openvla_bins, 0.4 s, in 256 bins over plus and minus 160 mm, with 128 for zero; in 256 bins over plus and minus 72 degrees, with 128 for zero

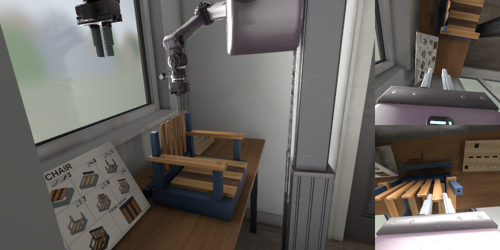R -27 -76 1004, 7 95 29, 41 -29 87, 25. L -228 -201 609, 7 95 29, 93 4 -36, 22. Base. Camera 546, -7 -96 -29

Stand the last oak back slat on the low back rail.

128 131 129 128 128 128 0 128 128 128 128 128 128 52 128 128 128
